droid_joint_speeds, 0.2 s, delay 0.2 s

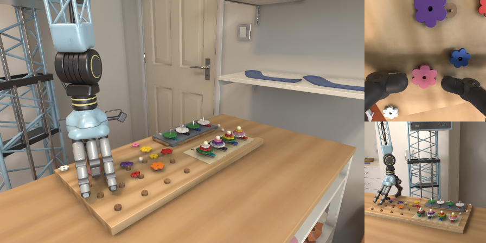R joints 36 74 4 110 44 -6 -31, 484 -267 34, 0 0 -100, 68 -73 0, 44, tips 0 -35 158, 30 120 161, 0 32 160, -30 124 157. Torso joints 881. Camera 895 -757 373, -28 90 -32, 95 30 -1

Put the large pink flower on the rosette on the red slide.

[0.00, 0.02, 0.00, -0.02, 0.00, 0.00, 0.00, 0.74, 0.000, 0.000, 0.000, 0.000, 0.000, 0.000, 0.000, 0.003, 0.005, 0.000, 0.000, 0.000, 0.000]
